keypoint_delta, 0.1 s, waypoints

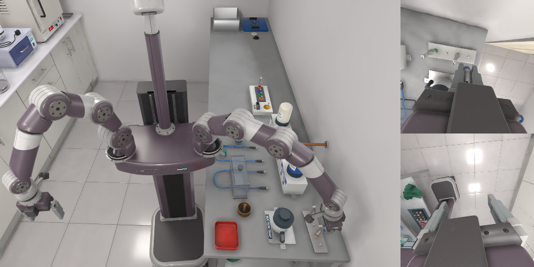R -580 915 484, 0 100 0, -100 0 -7, 94. L 505 1035 487, 21 98 0, -1 0 -100, 19. Base. Camera 1197, -1 71 71, 100 1 0

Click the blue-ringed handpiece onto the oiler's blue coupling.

R499500500501500500501500500 L449459534498500520498499483 B501500500
